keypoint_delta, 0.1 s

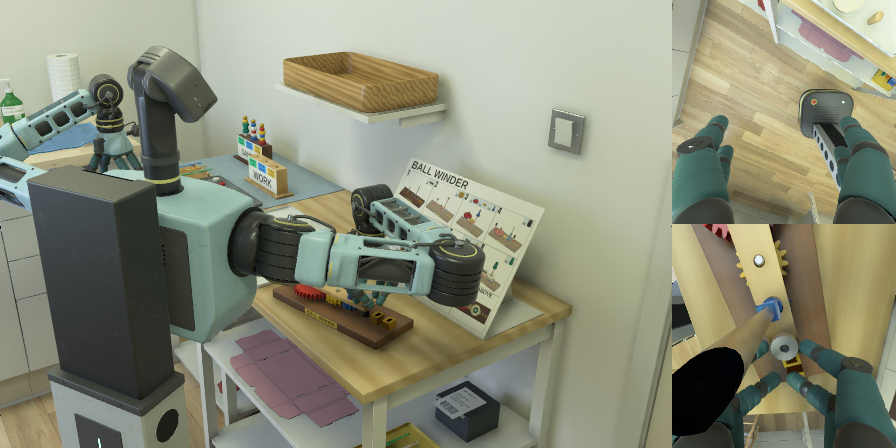R 74 745 1320, 0 100 0, 86 0 51, 30, tips 19 -23 131, 19 23 131, -19 10 127, -19 -11 127. L -503 574 1545, 0 100 0, 88 0 -47, 112, tips 19 66 131, 19 -66 131, -19 -66 131, -19 66 131. Base. Camera 1620, 0 40 92, 100 0 0

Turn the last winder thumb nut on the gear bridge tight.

R507500508526500476479499527t500500500i500500500m500510504r500491504 L500500500
